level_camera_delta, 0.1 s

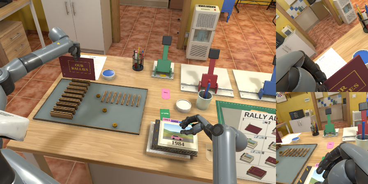R 214 703 578, -73 66 17, 19 -4 98, 16, tips 17 31 123, 25 63 125, 6 63 125, -13 40 67. L -340 661 1056, 0 100 6, -16 6 -99, 0, tips 17 -40 123, 24 -53 124, 6 -53 124, -13 -41 58. Base. Camera 870, 2 65 76, 100 -3 0

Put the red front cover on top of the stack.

R508484499506501517489t500505498i500497499m500497499r500500499 L526464489502504496500t504472486i499515493m500514492r500500499 B500500500
